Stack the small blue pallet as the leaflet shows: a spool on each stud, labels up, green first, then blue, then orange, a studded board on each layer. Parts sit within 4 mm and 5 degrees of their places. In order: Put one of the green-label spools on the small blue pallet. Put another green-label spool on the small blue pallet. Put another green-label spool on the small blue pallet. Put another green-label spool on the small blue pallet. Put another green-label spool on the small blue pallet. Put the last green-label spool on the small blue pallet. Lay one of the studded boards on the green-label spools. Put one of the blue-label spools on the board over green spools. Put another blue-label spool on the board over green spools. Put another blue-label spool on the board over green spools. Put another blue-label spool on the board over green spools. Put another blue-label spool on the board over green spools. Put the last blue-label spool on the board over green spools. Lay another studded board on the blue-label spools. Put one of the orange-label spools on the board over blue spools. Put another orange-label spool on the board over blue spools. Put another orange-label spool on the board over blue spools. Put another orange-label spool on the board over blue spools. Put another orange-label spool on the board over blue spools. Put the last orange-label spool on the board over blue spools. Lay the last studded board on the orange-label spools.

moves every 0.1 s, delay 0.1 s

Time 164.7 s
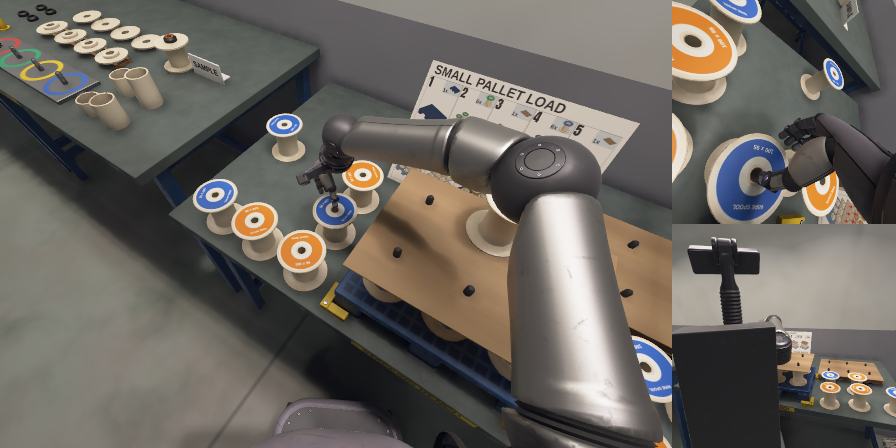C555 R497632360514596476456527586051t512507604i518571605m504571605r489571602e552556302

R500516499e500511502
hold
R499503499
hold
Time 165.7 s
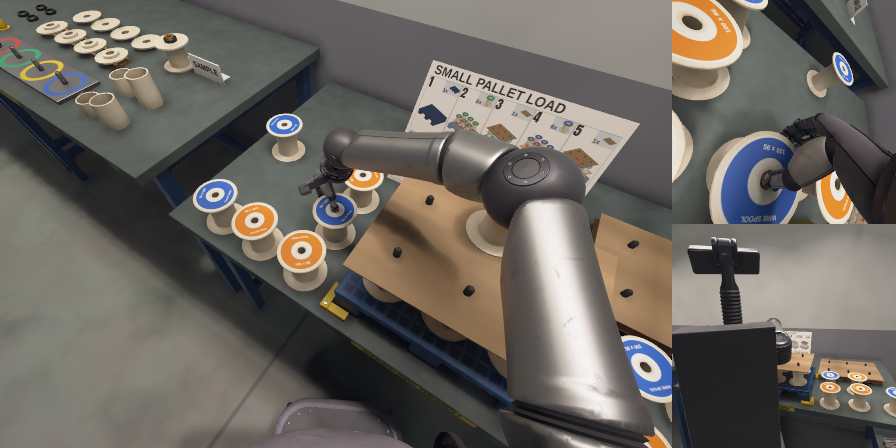C555 R497637360513596476456527586045t512510604i518567605m504567605r489568602e552560303

Ri500495500m500495500r500495500
Ri500495500m500495500r500495500
Ri500495500m500495500r500495500
Ri500495500m500495500r500495500
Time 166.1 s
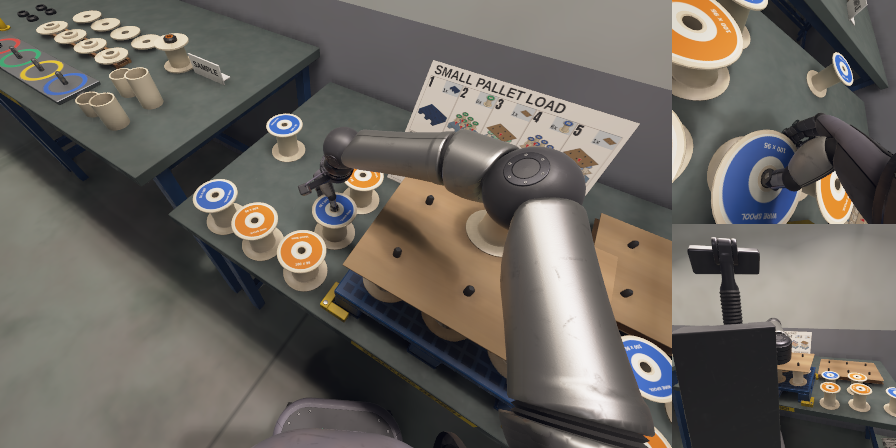C555 R497637360513596476456527586039t512510604i518562605m504562605r489562602e552560303

Ri500495500m500495500r500495500
Ri500495500m500495500r500495500
Ri500495500m500495500r500495500
Ri500495500m500495500r500495500
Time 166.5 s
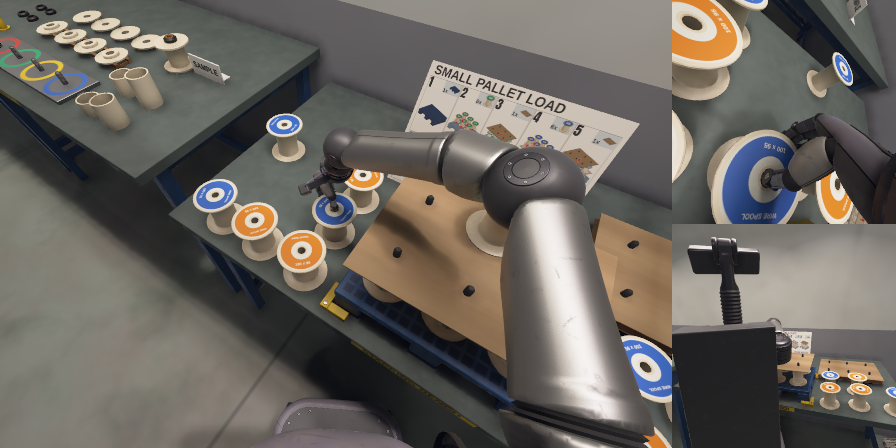C555 R497637360513596476456527586034t512509604i518556605m504555605r489556602e552560303

Ri500494500m500495500r500494500
Ri500494500m500495500r500494500
Ri500494500m500495500r500494500
Ri500499500m500494500r500494500
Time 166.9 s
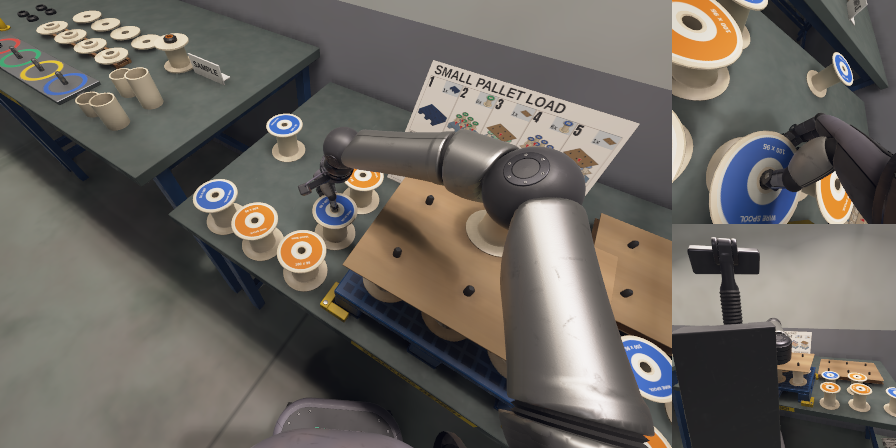C555 R497637360513596476456527586028t512509604i518550606m504549606r489549602e552560303

Rm500494500r500495500
Rt501508500i500496499m500500499r500495500
Rt501513499i499492497m500500498
Rt501517498i499489496m500499498
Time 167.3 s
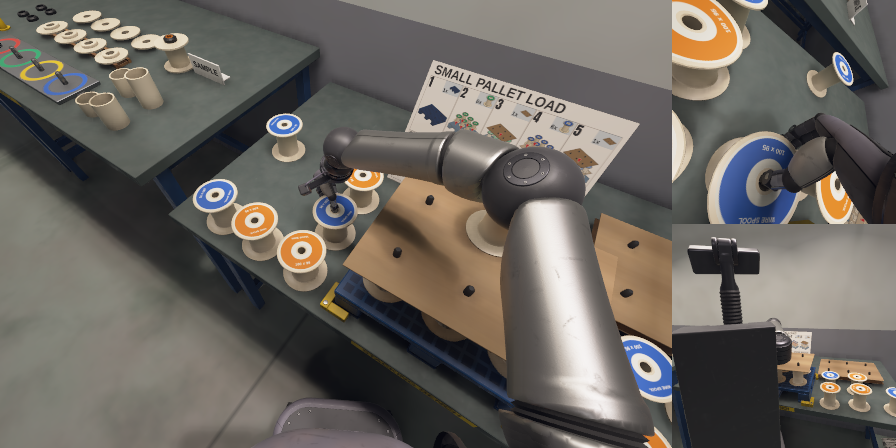C555 R497637360513596476456527586025t512509604i518549606m504543605r489543603e552560303

R500495500t501517498i499489496
R500487500t502518498i499489497m500497500r500498500
R500474500m500498500
R500461498500500499500m500497499
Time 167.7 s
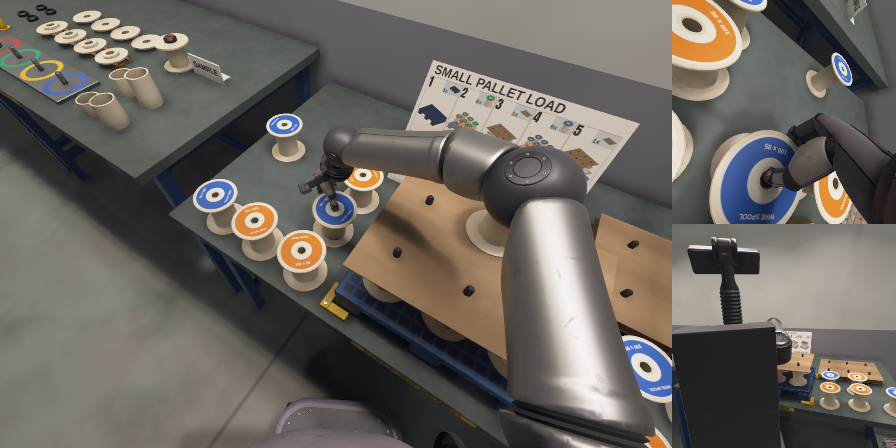C555 R497636360513596476456528586019t512513604i517545605m504544604r489540603e552559303

R500449497
R501441495e507474492
R502436493500500499500e509473489
R506435490499500499500e510472488
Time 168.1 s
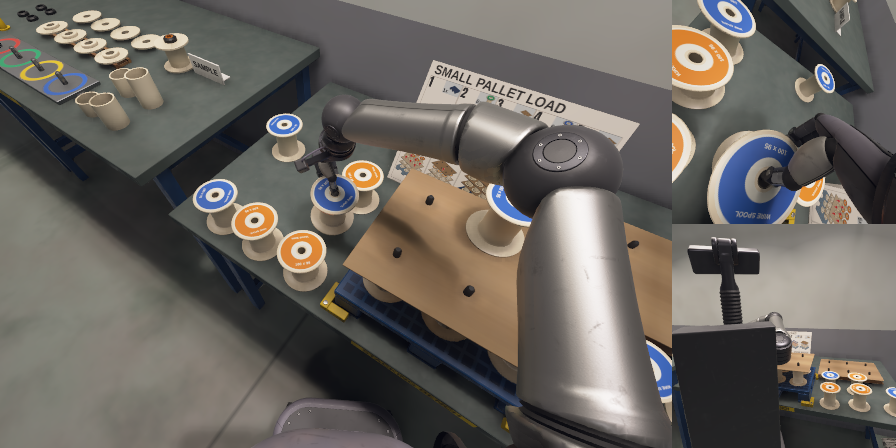C555 R497620359514596476456528586020t513512605i517545606m504543604r489539603e554551300

R508436486499499498500t500517497e511471485
R511438481e513472484
R515442475499500498500
R519447469
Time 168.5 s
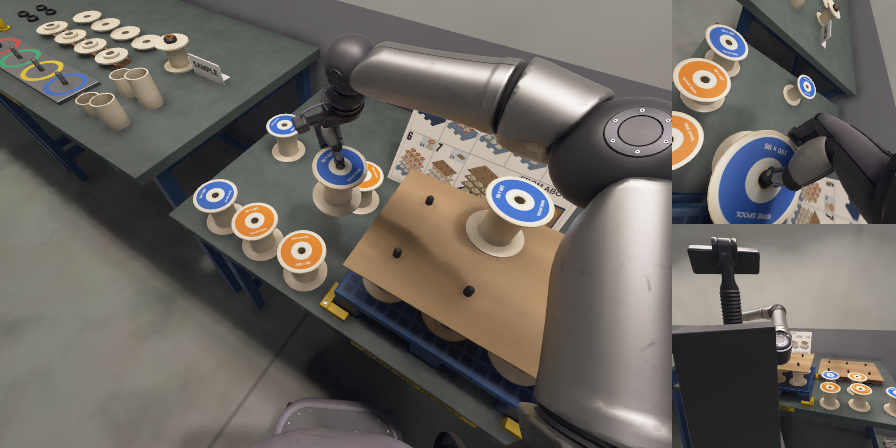C555 R500597355516596476457529585020t512512605i517545606m504543604r489539603e558541295

R524456462498500499500
R529467455
R533480450498500498500e542490467
R535494448
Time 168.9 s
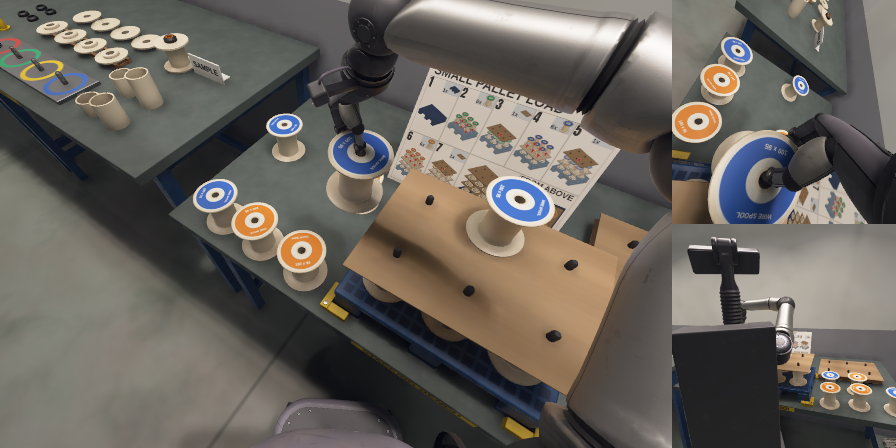C555 R508581343517595475457530585020t512512604i517545606m504543604r489539603e569531285

R532506451i500491497m500496498
R527515458499500499500
R520518469
R512518481
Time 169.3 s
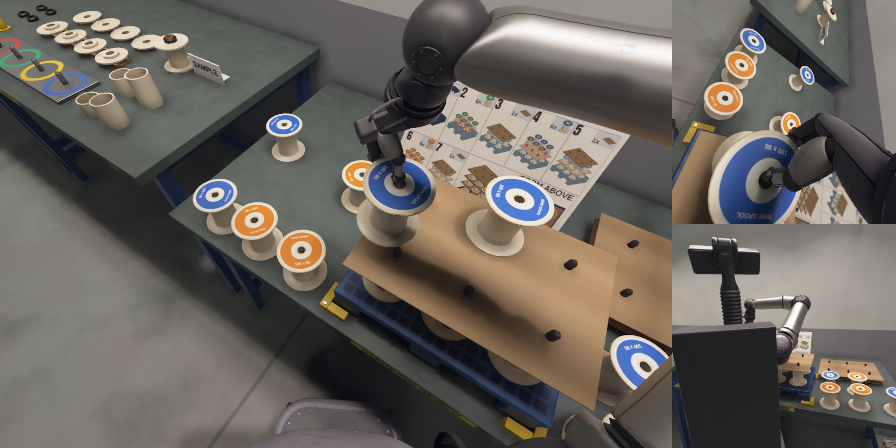C555 R520581326518595474457531585020t512512604i517545606m503543604r489539603e584531274

R505514490
hold
hold
hold
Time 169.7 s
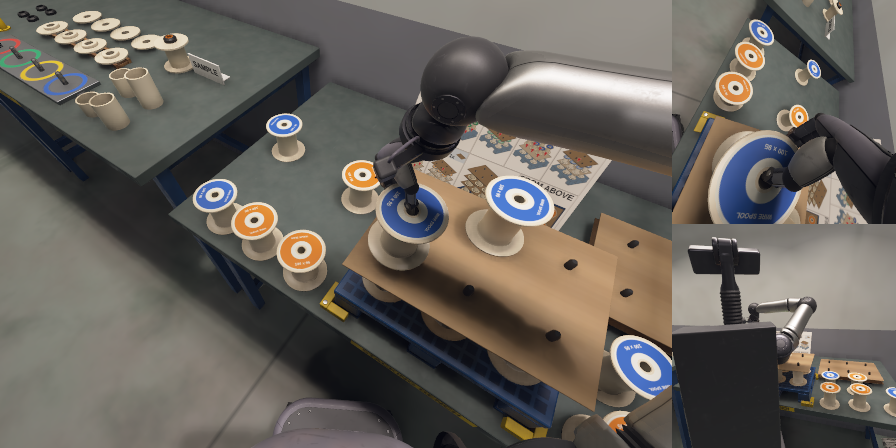C555 R524586320518595473457532585020t512512604i517545606m503543604r489539603e588533270

hold
R499503502496500498500
R498507503492500498500
R498511503492500498500e494505513
R498514502
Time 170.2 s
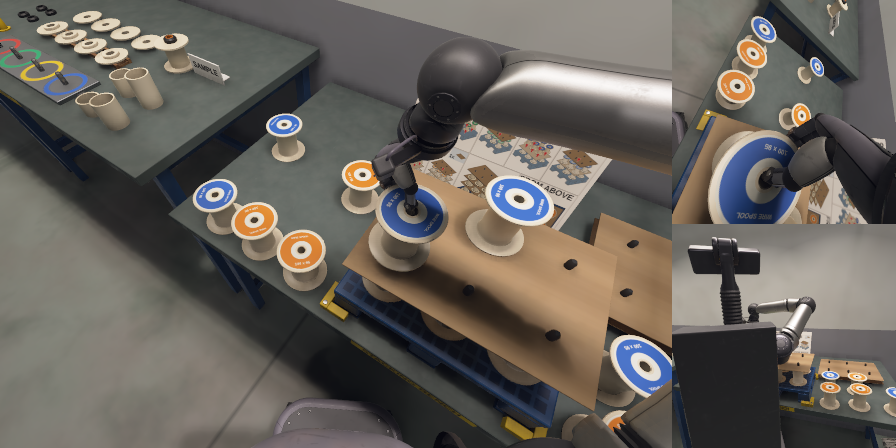C555 R524587321520593470458536583020t512512604i517545606m503543604r489539603e587533272

R499515500
R499515499
R499512499
R499508500
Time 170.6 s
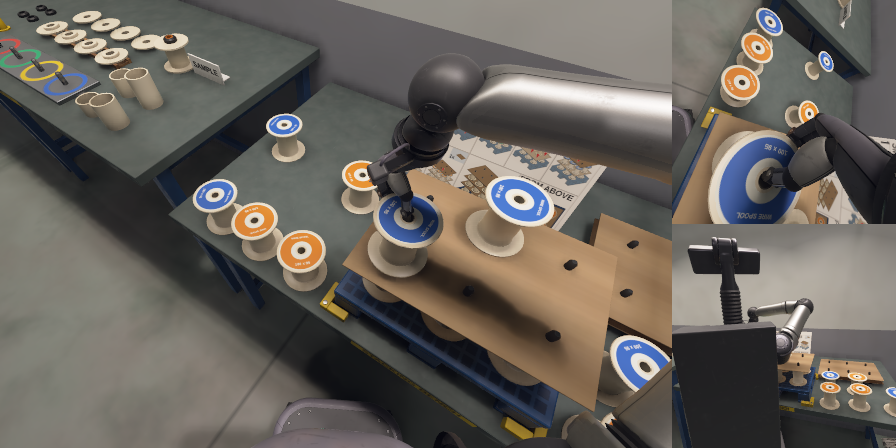C555 R524593321521592466458540582020t512512604i517545606m503543604r489539603e586535275

R498504500
hold
hold
hold
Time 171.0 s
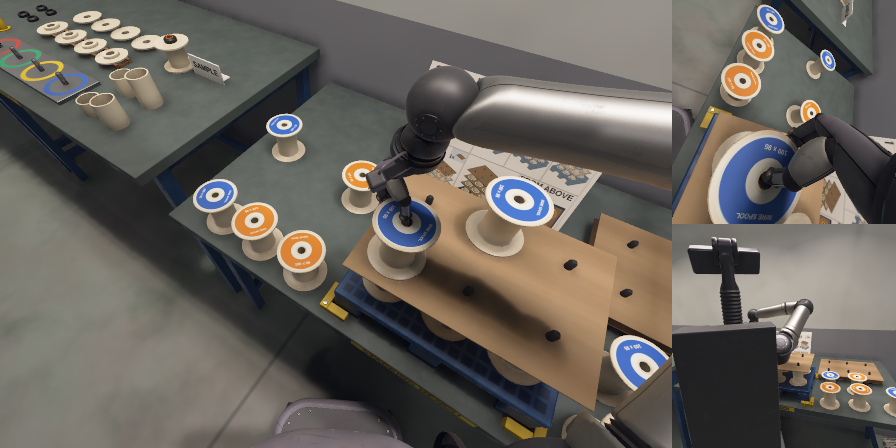C555 R524595321521592466458540582021t512511604i517546606m503543604r489539603e586536275

R499500500t500509499i500496499m500498499
Rt500501500i500501500m500500501
R498499501t500499500i500501500m500502500r500502500
R497499502t500498500i500502500m500503500r500503500
R497499503t500497500i500504500m500505500r500505500
R497499504t500495499i500512499m500512500r500512500
R497497503t501488499i500519499m500522501r500525500
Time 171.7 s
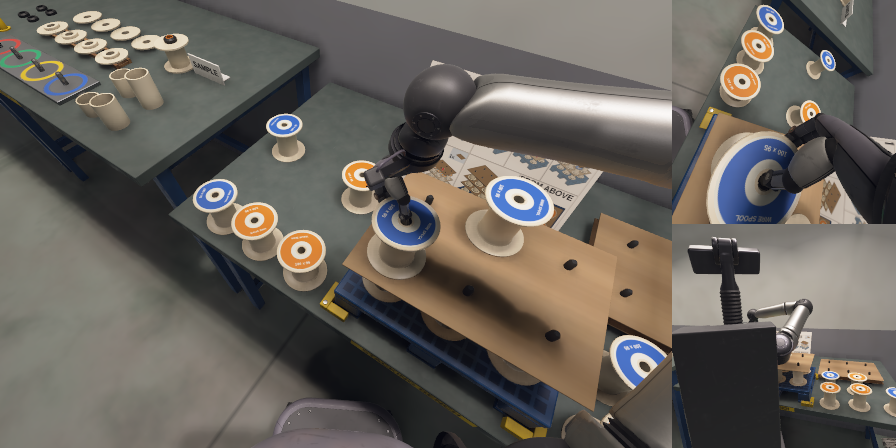C555 R523595322521592466458540582028t512507604i517549606m503547604r489543602e586536276

R498495502t501488499i500518500r500526500
R498489500i500514500m500515501
R499485499t500500501r500509499
R499487499t500503501
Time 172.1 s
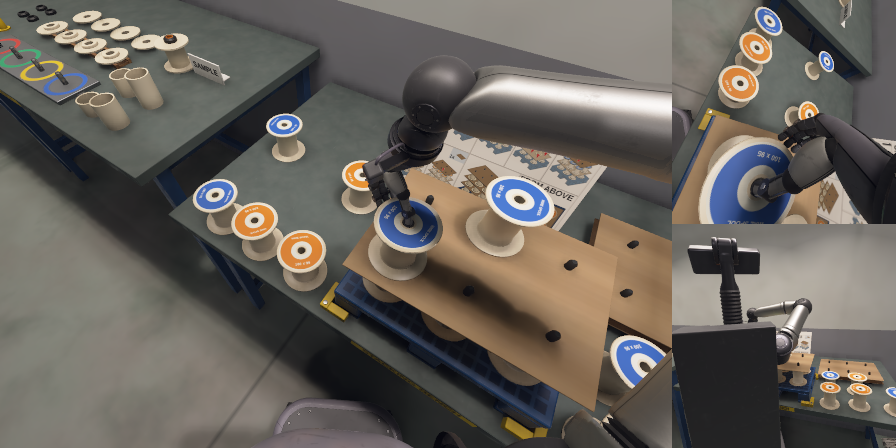C555 R523593323521592466458540582061t513496603i517569606m503569605r489570603e585535276

Rt500506501
Rt500507500
Rt500507500
Rt500506500
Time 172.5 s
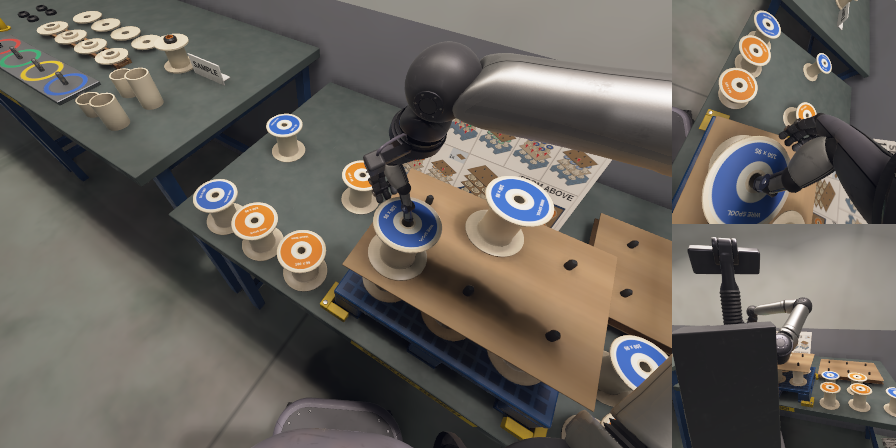C555 R523590323521592466458540582056t513502604i517571605m503571605r489572602e585534275

R499498499t500504500
R499492499
R500484499
R499475499
R499470499e498494497
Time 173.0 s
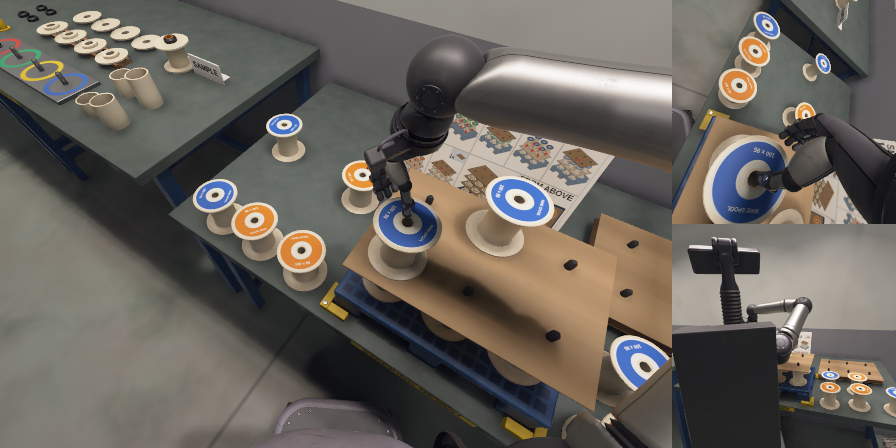C555 R523588323521592466458540582051t513507604i517571605m503571605r489572602e585533275

R499473500
R499479500
R499488500
hold
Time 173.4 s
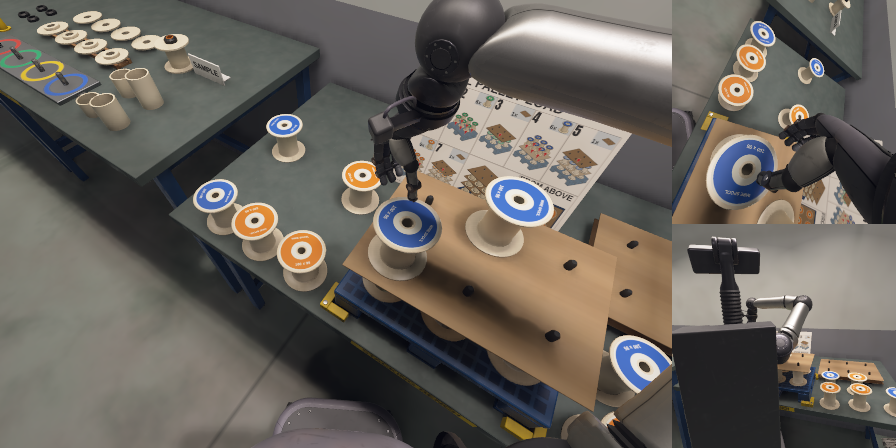C555 R523579323521592466458540582051t513507604i517571605m503571605r489572602e584531274

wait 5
R499500500
hold
hold
R499498500
R498493500e499494501
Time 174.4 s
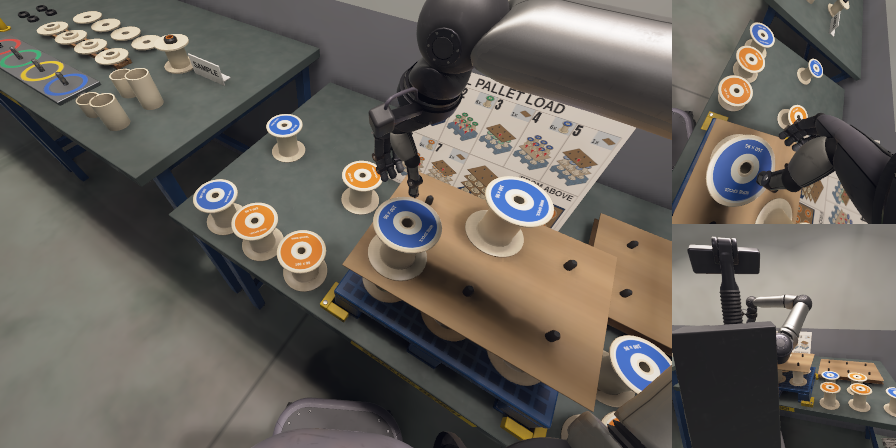C555 R523578323521592466458540582051t513507604i517571605m503571605r489572602e584531274

R498485499e499486501
R498477499e499478500
R499471499e499474499
R499470499e499473499
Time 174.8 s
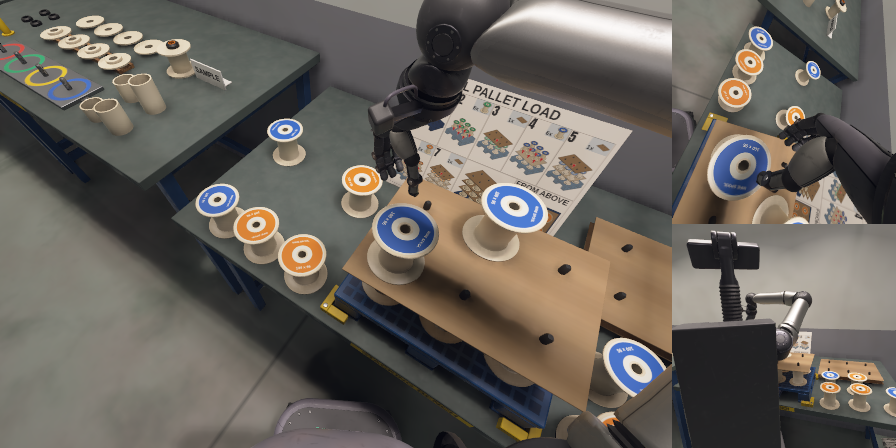C555 R523577323521592466458540582051t513507604i517571605m503571605r489572602e584532274

R499472500e499474500
R499474500e500475501
R499474500e500475501
R499473499e500474500
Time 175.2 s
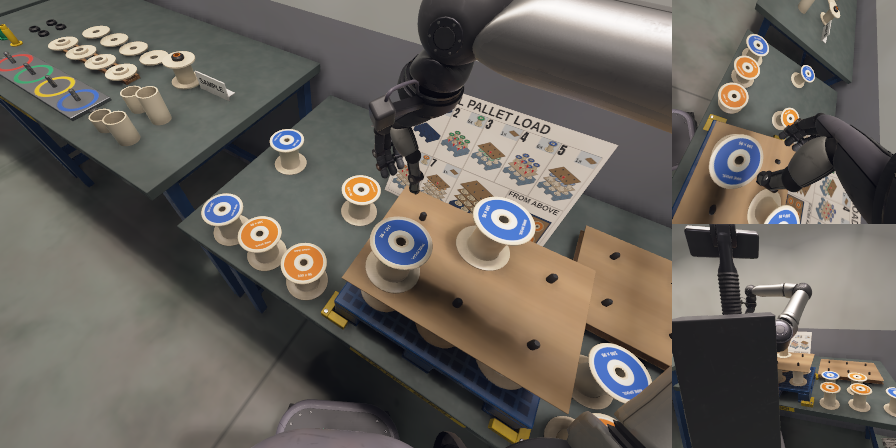C555 R523576323521592466458540582051t513507604i517571605m503571605r489572602e583532273

R499474499e499474500
R499474499e499475500
R498476500e499476501
R498477500e500476501
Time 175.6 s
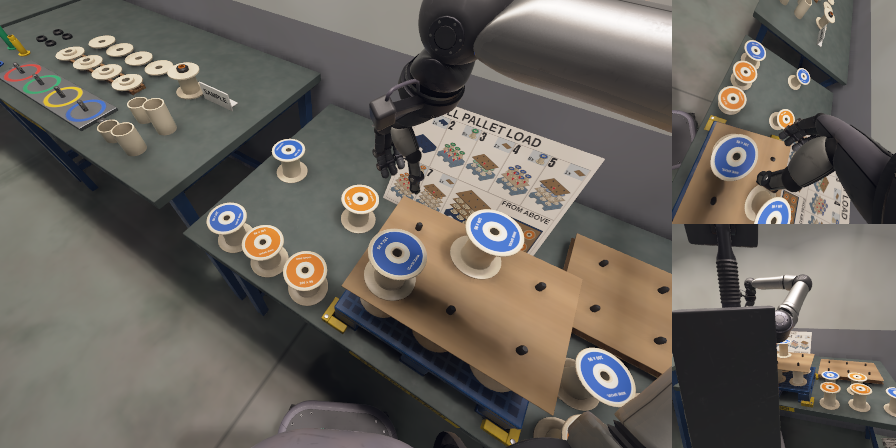C555 R523576323521592466458540582051t513507604i517571605m503571605r489572602e584530273

R499482500e501478502
R499489499
R499496499
hold
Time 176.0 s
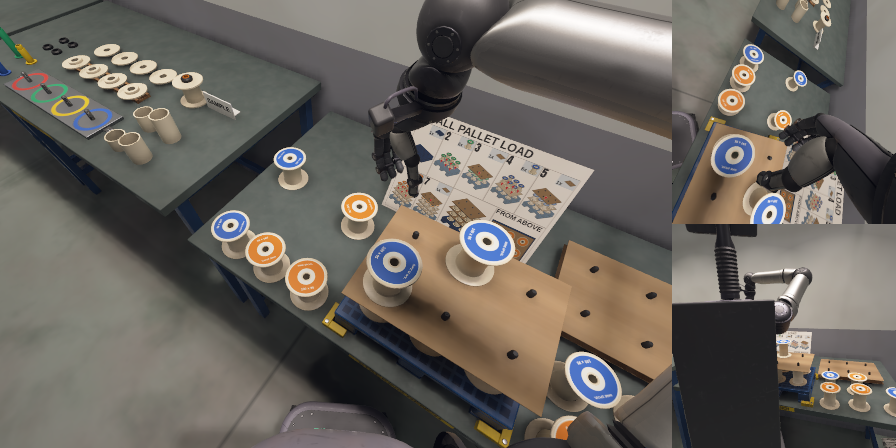C555 R523578323521592466458540582051t513507604i517571605m503571605r489572602e584531274

hold
hold
hold
B502503499
B505510495
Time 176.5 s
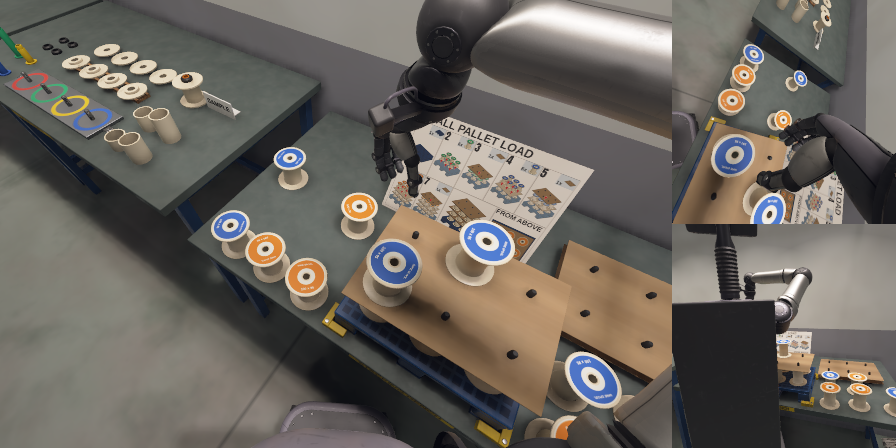C555 R523577323521592466458540582051t513507604i517571605m503571605r489572602e584531274

B510520491
B514529488
B518536485
B522542482
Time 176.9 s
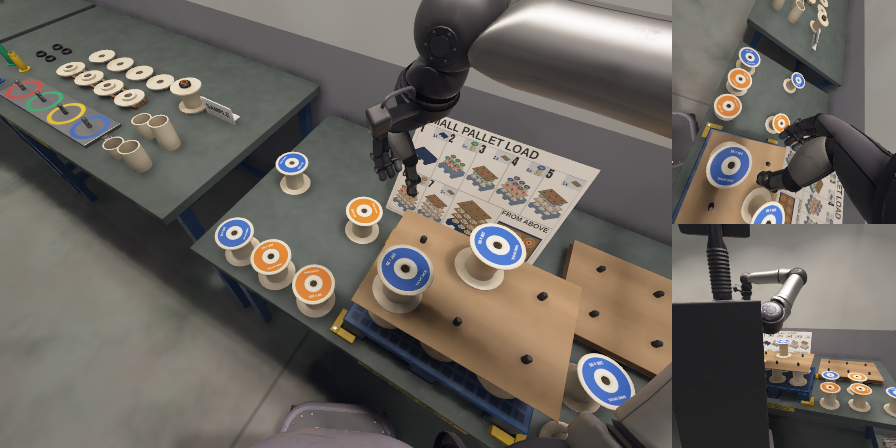C555 R522577323521592466458540582051t513507604i517571605m503571605r489572602e584531274

B525548480
B527553478
B529557476
B530559475
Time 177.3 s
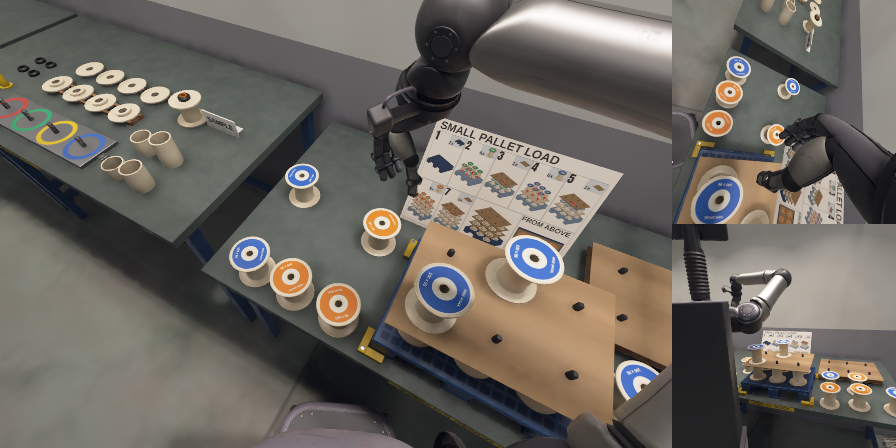C555 R523577323520592466458540582051t513507604i517571605m503571605r489572602e586531273

B531560475
B531560475
B530558475
B528554476
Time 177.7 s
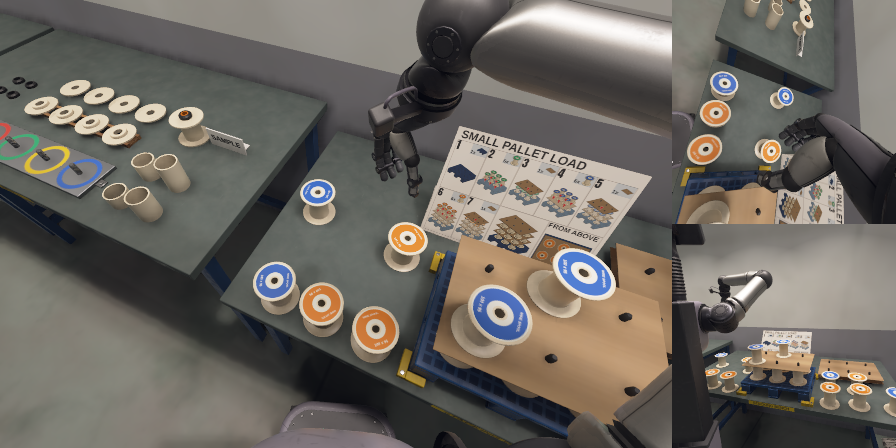C555 R523577323521592466458540582051t513507604i517571605m503571605r489572602e587531273

B526550478
B523545481
B520539484
B516532487
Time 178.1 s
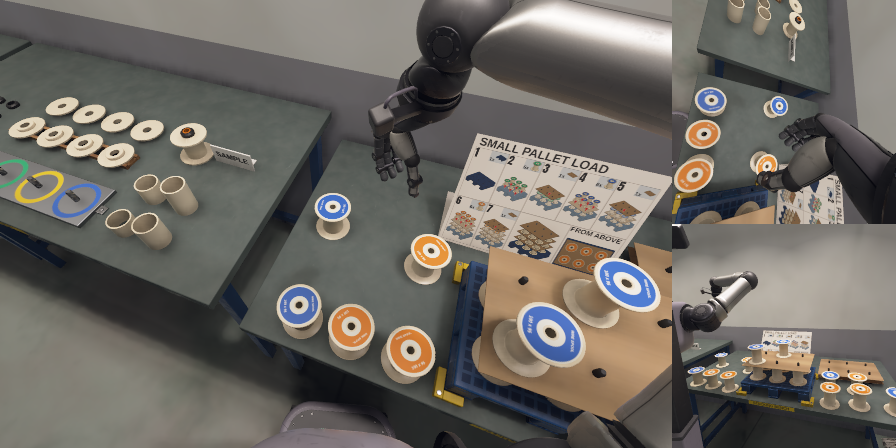C555 R523577323521592466458540582051t513507604i517571605m503571605r489572602e586531273

B512524490
B507515493
B503506497
hold
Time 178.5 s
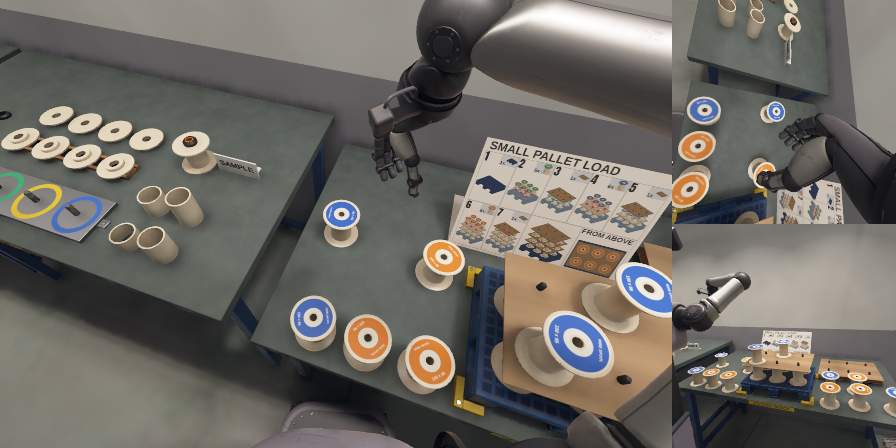C555 R523577323521592466458540582051t513507604i517571605m503571605r489572602e585531273

hold
hold
hold
hold
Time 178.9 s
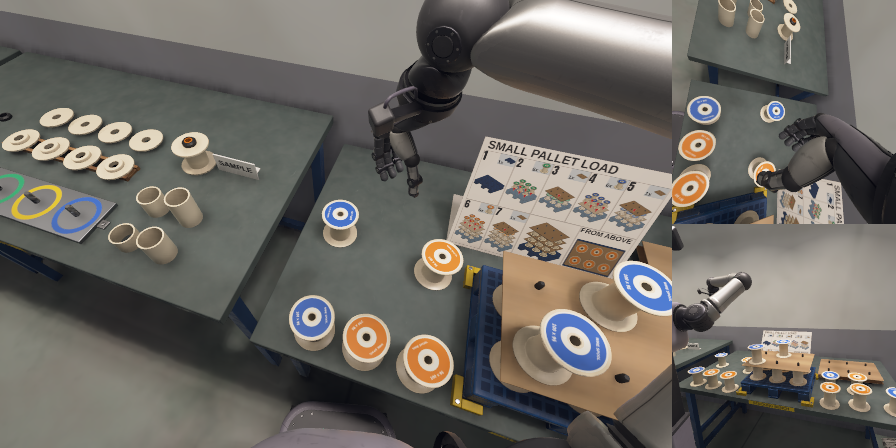C555 R523577323521592466458540582051t513507604i517571605m503571605r489572602e584531274

hold
hold
R497505505
R493513513501500500500
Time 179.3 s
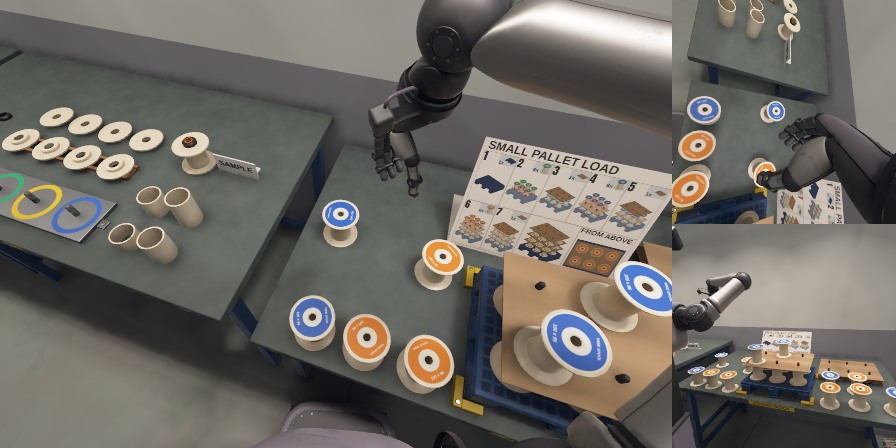C555 R523577323521592466458540582051t513507604i517571605m503571605r489572602e584531274

R489523524502500501500
R486532532503500502500
R484539538505500503500
R483544542506500503500e482519528
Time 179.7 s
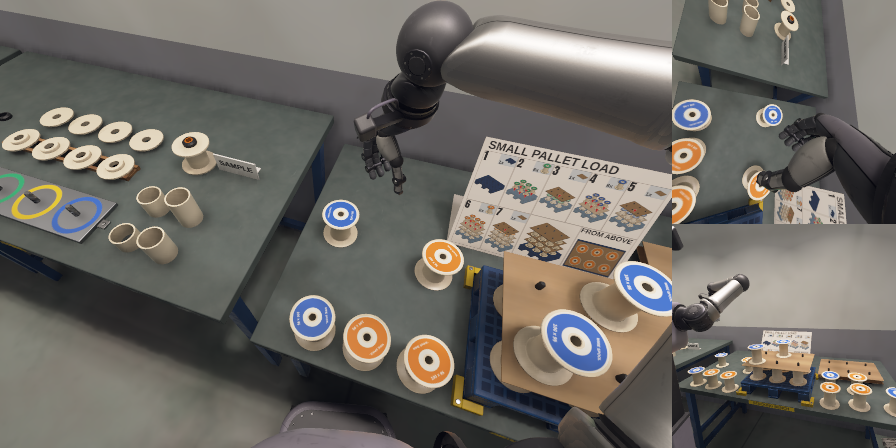C555 R519586332519593468458537582051t513507604i517571605m503571605r489572602e580533279

R482546544506500503500e480523530
R482547544506500503500e479525529
R482548543507501503500e478526527
R483549542507501504500
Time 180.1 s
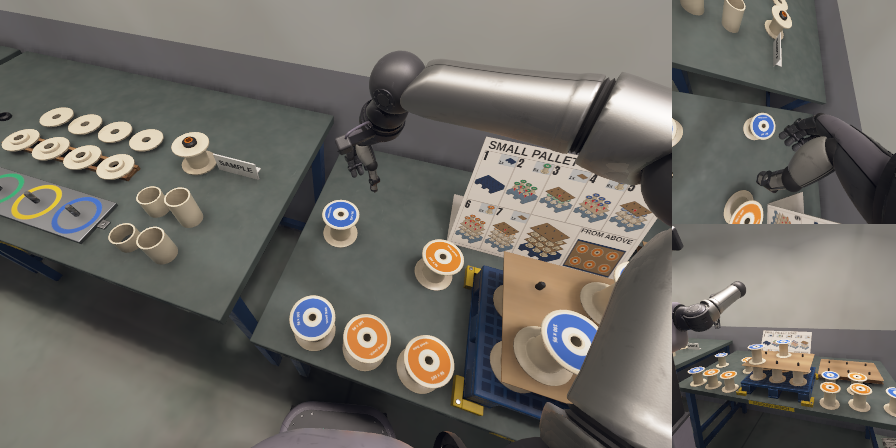C555 R513603348516595474456531585051t513507604i517571605m503571605r489572602e573540289

R483550541507500504500
R483550540507500504500
R484552539508500503500
R484552538508500503500
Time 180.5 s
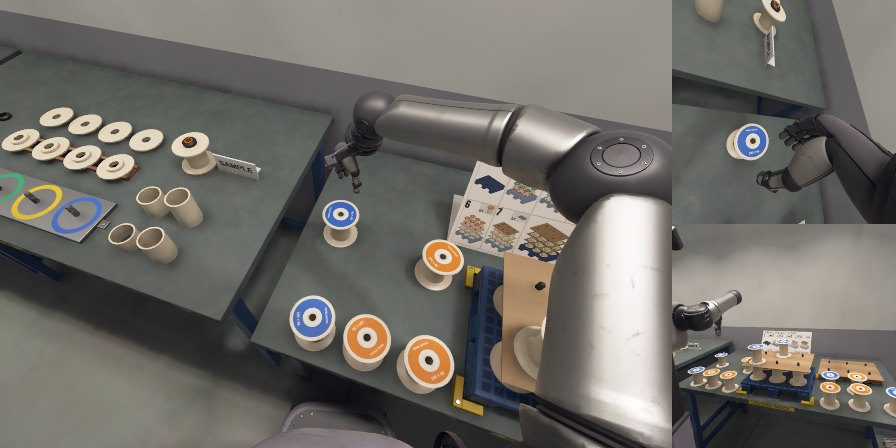C555 R507621363511598481456522587051t513507604i517571605m503571605r489572602e564551298

R485554536507500503500e470547515
R486555533506500503500e469551511
R489553526505501503500e471551507
R492548519505500502500e474543502
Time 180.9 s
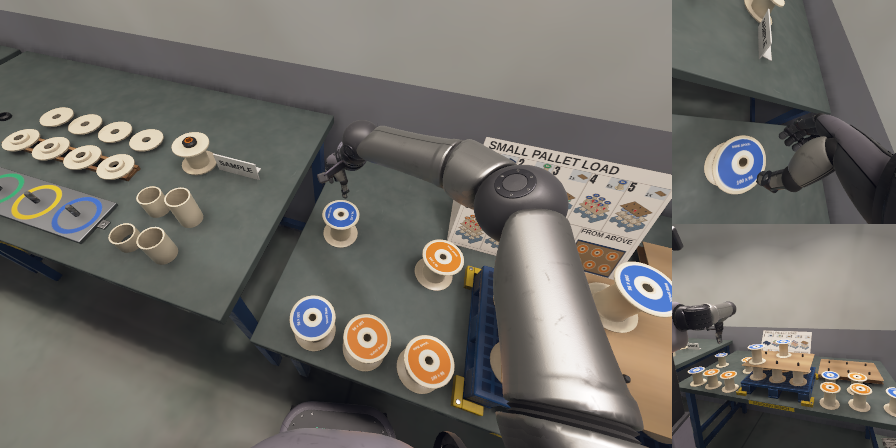C555 R502641376508599488455514588051t513507604i517571605m503571605r489572602e553567303

R495537511
R498526506
R499514502
hold
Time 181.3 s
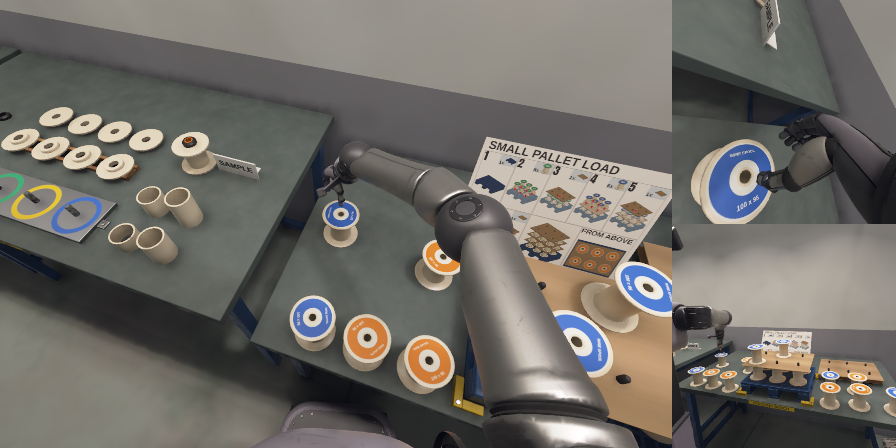C555 R500654380507599491455511588051t513507604i517571605m503571605r489572602e544580304

hold
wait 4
R500498499
hold
hold
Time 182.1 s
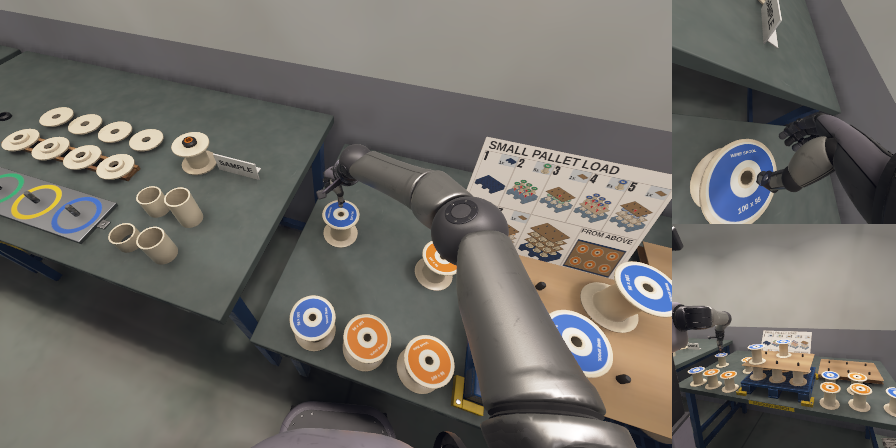C555 R500655380506599492455511588051t513507604i517571605m503571605r489572602e544581304

hold
R500508498
R500518497500501501500
R500525497
R500524499
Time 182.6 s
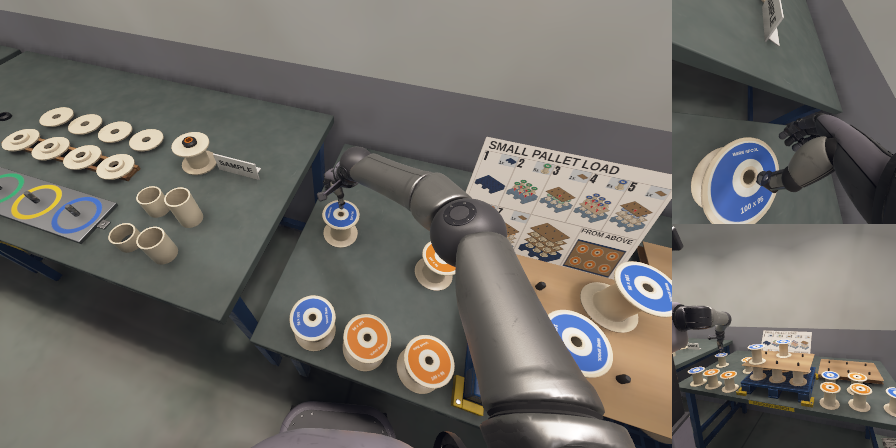C555 R500657380506599491455511589051t513507604i517571605m503571605r489572602e543583303

R499520499
R499516499
R500509499
hold
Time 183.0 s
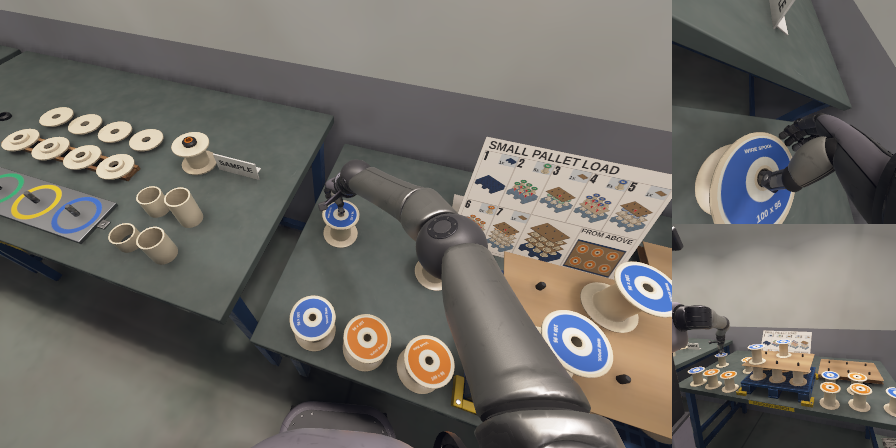C555 R500665379506599491455510589051t513507604i517571605m503571605r489572602e539589302

hold
hold
Rt500504500i500496500m500496500r501496500
Rt500505500i500495500m500495500r501495500
Rt500505500m500495500r500495500
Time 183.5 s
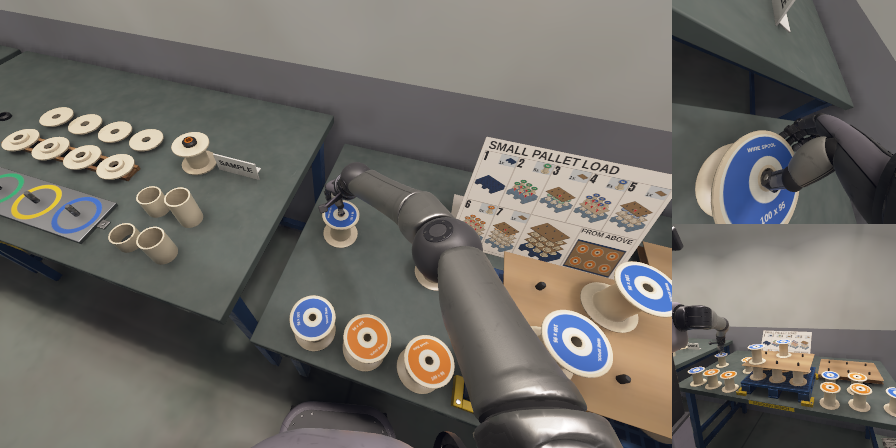C555 R500666380506599491455510589050t513508604i517570605m503570605r489571602e539590302

Rt500504500i500495500m500495500r500495500
Rt500504500i500495500m500495500r500495500
R499499499t500504500i500495500m500495500r500495500
Rt500504500i500495500m500494500r500495500
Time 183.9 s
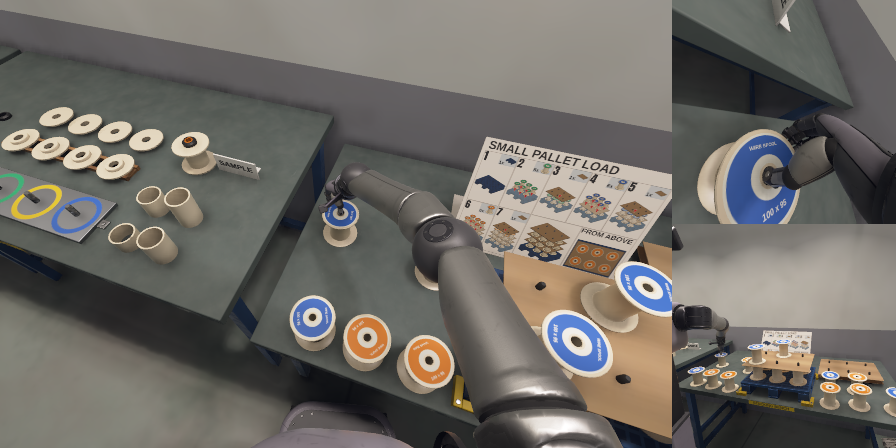C555 R500666380506599491455510589038t513513604i517564605m503563605r490564602e539590302

Rt500504500i500495500m500494500r500495500
Rt500499500i500495500m500494500r500495500
Ri501500500m500494500r500495500
Rm500494500r500495500
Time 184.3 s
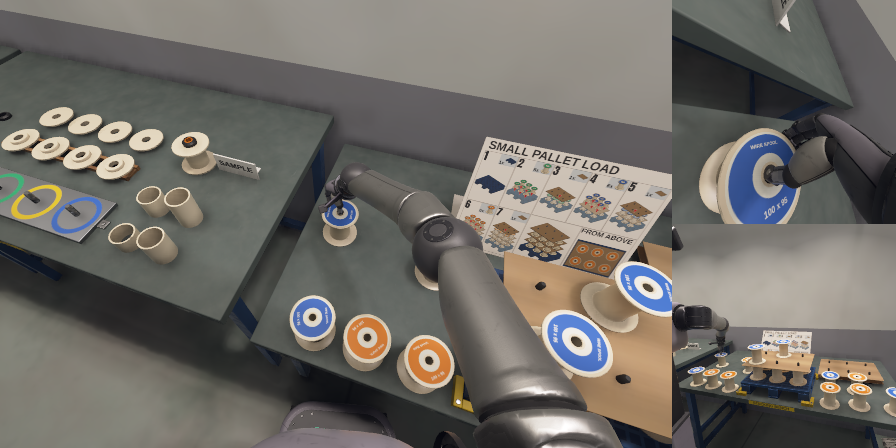C555 R500666379506599491455510589030t513515605i517559606m503556606r490558602e539590302

Ri500501500m500494500r500495500
Rr500495500
Rt500508499i500496499m500499499r500496500
Rt501514498i500493499m501499499
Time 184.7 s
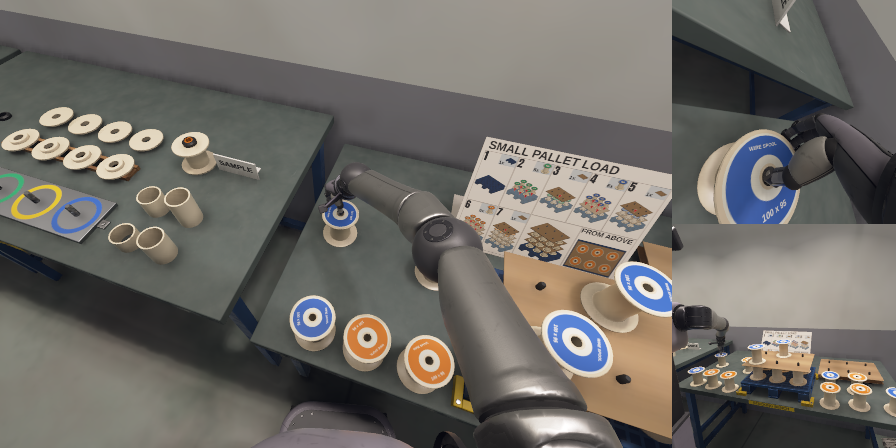C555 R500666379506599491455510589030t513513605i518560606m503551606r490553602e539590302

Rt501519497i500491498m501498498
R500498499t500516497m500496498r500497499
R500490500t500514497m500495498
R500481500t500511498i499495499m500496499
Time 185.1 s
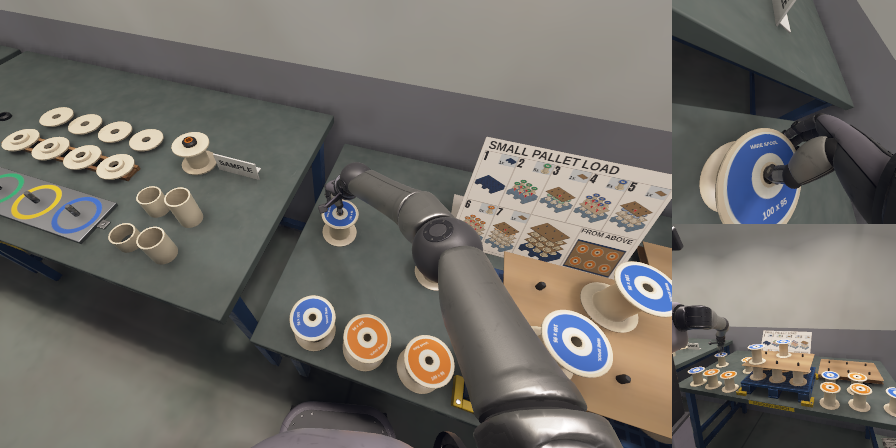C555 R500666379506599491455510589025t513517604i518556605m504551605r489551602e539590302

R501466498500500499500
R504455496499500499500t501507499e525463504
R512445491498500499500t501508498e533457503
R520442486498500499500t500510498i500496499
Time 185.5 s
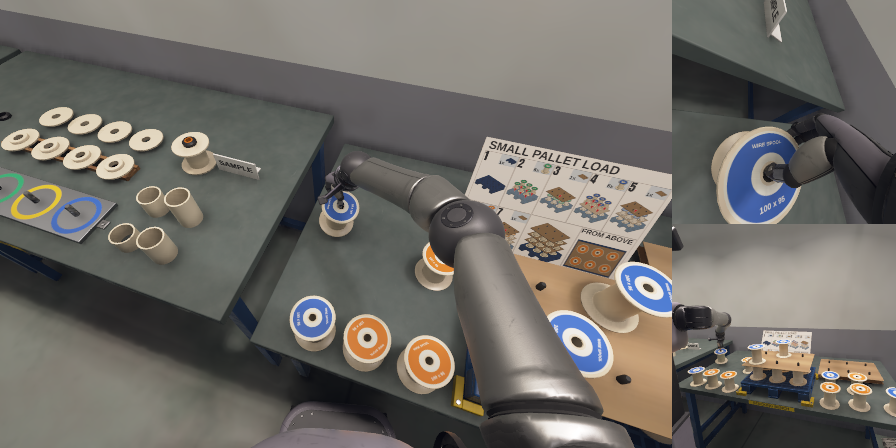C555 R501656379506599491455511589020t513519604i517554604m503549605r489549602e544581303

R529444481498500498500t500511497i500495499m500497499
R535449476497500498500t500512497r500499500
R541456473497500498500e548464481
R545461470496500498500e549471476
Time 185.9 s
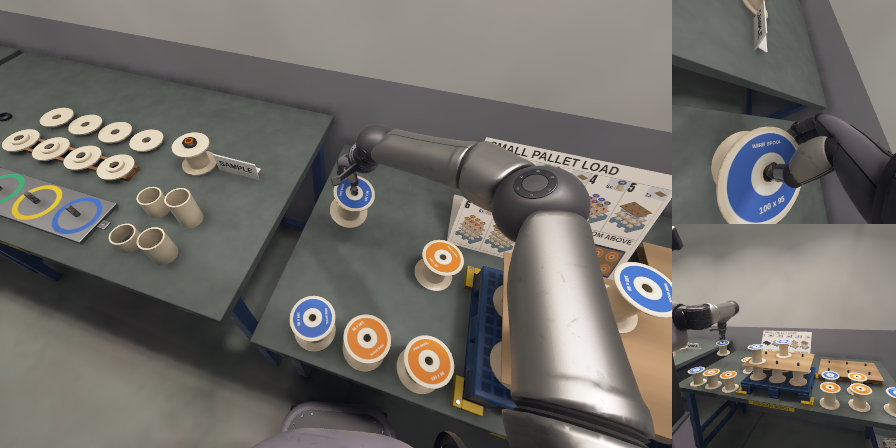C555 R510638374508599489456514589019t513520604i517554604m503549605r489549602e559564302

R548467469496499498500e549478472
R550470468496499498500
R552474467496500498500
R553478466496500498500
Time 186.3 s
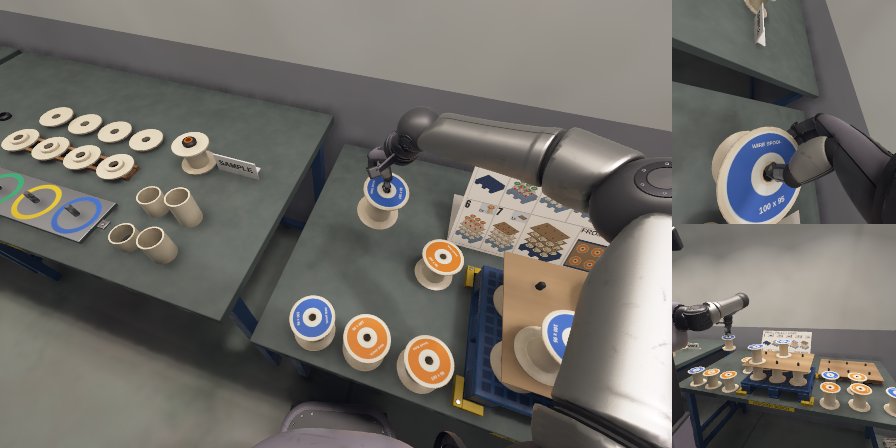C555 R527625363510598485456518588019t513520604i517553604m503549605r489548602e577554293

R553481465496500498500e542496461
R553484465496499497500
R554486466
R555488466496500497500
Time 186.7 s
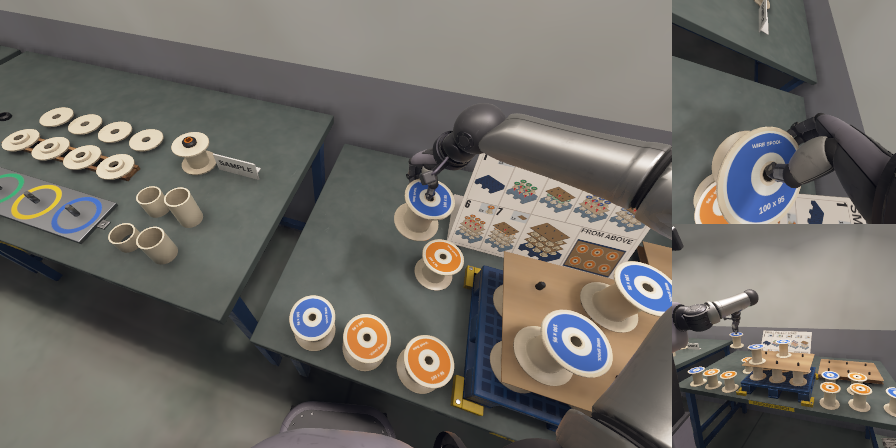C555 R547618351513597482456522587019t513520604i517553604m503549605r489548602e592552279

R555490465496500498500
R555492465496500498500
R555494465497500498500
R556496465497499497500
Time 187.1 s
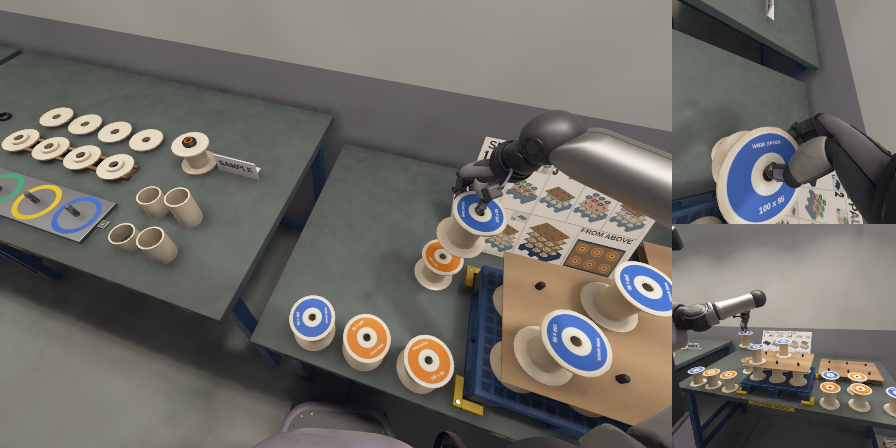C555 R567614339515596478457526586019t513520604i517553604m503549605r489548602e603554263

R556498465497499497500r500498499
R555500466497499498500
R550502469497500498500
R542505473
